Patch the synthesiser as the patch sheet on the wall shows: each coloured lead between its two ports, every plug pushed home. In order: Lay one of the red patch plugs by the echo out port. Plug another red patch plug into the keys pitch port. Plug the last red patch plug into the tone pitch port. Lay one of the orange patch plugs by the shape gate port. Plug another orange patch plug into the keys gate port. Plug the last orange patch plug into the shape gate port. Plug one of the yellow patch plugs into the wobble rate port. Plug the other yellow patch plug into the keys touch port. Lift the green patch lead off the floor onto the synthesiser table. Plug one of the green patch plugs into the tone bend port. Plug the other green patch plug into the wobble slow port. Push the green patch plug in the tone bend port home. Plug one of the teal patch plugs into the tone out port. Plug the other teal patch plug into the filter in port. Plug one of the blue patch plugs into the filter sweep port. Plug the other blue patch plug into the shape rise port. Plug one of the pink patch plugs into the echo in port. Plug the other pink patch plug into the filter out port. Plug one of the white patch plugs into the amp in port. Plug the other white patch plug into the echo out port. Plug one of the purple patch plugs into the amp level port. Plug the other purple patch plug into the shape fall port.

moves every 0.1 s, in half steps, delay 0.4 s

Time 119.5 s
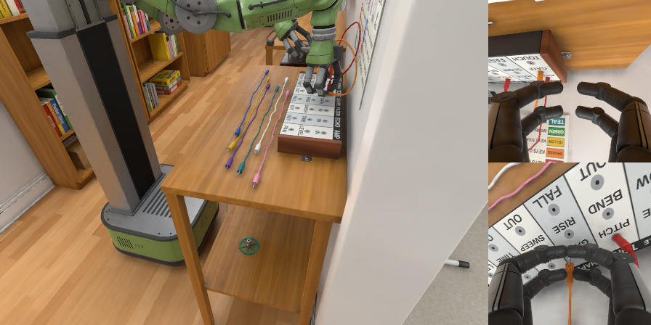C538 R556586440509599491569500573000t518490628i518504628m482511630r482488630e473529442 L557577509569564466544500590016t518516631i518484631m482484630r482516631e437549532

R422494486501442510500t500513491i500481485m500476482r500524482
R447500490501458508500t500508496i500486491m500481488r500519488
R467500494501476506500t499504498i500492495m500487492r500513492
R475498497499482506500t499500500i500498499m500493496r500507496
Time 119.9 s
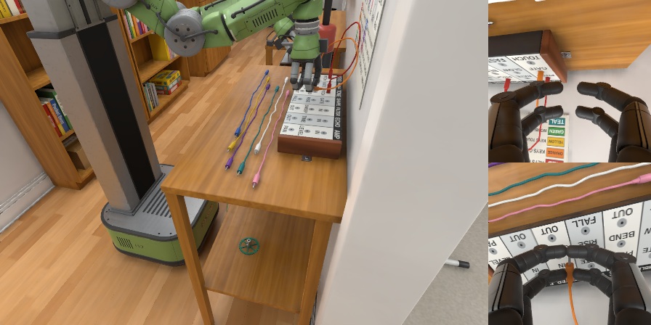C538 R541581438507600496542501591000t519491628i518503627m482511630r482489630e463542439 L557577509569564466544500590016t518516631i518484631m482484630r482516631e437549532

R475500497499482506500t500496502i500503502m500498499r500502499
R473500495500482504500i500504502
R475500495500484502500
R473500495500482502500t500505498i500494496m500491495r500509495
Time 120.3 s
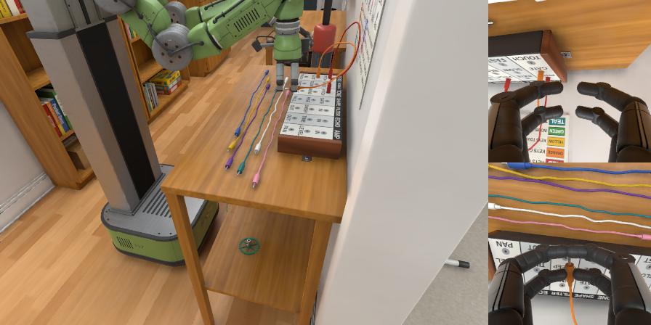C538 R529580436504600498511501599000t519492627i518503627m482511630r482489630e456548438 L557577509569564466544500590016t518516631i518484631m482484630r482516631e437548532

R455502491499466506500t500513492i500483487m500481487r500519487
R434502487499448508500t500518487i500476480m500474479r500526479
R424506488499440510500t500514490i500479484m500475481r500525481
R426510490499438510500t499509494i500484489m500480486r500520486
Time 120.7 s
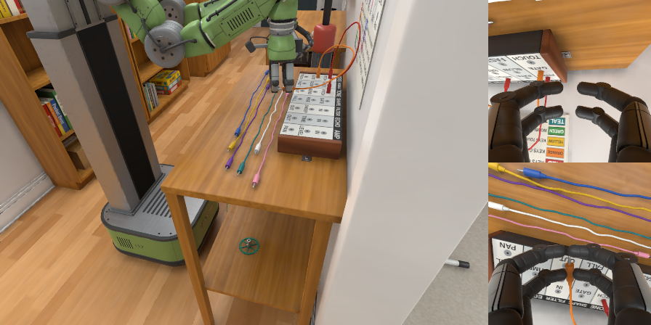C538 R524580436501600498498502600002t519489629i518506629m482511630r482488630e452547437 L557577509569564466544500590016t518516631i518484631m482484630r482516631e437545532

R433516493497440508500t499505497i500490494m500485491r500515491e438528501 Le502494502
R439524497495442507500t500501499i500496497m500490495r500509495e438552503 Le502516502
R443530498495444509500t500496501i500502501m500497498r500503498e444554504 Le502518502
R450528499495444509500t500496502i500504502m500498499r500501499e450546503 Le502506502
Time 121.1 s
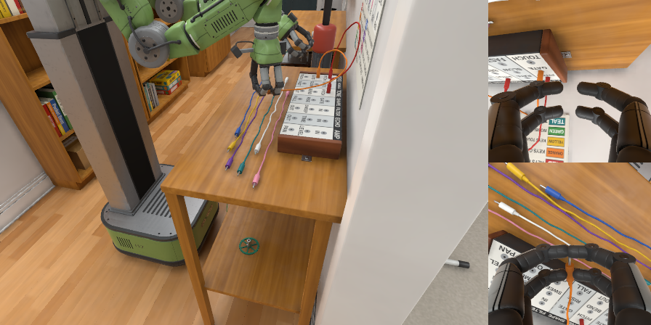C538 R512582433498600497464502593000t519493627i518503627m482511630r482489630e441546437 L557577509569564466544501590016t518516631i518484631m482484630r482516631e436539532

R450530501495446509500t500497501e450550503 Le502506502
R450532503495448507500t500502499i500498499m500495497r500505497e450550503 Le502512502
R460530502497458506500t500511494i500486490m500484490r500516490e458548503 Le504516502
R470528501497468506500t500517489i500477481m500475481r500525482e470544501 Le504518502
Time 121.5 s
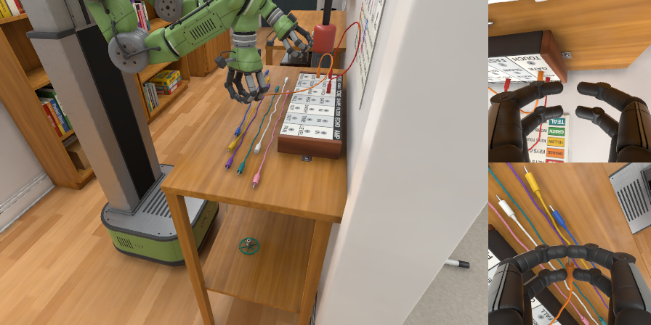C538 R499587432496600492427503569000t519491628i518503627m482511630r482489630e428550438 L557577509569564466544500590016t518516631i518484631m482484630r482516631e436539532

R482526502498480504500r500525481e482540500 Le504518502
R492526501498490502500t500509494i500484489m500480486r500520487e490540499 Le504518502
R498526498t500505497i500490493m500485490r500515491e496540498 Le504520502
R498524498t500501499i500496497m500490494r500509495e498536498 Le504522502
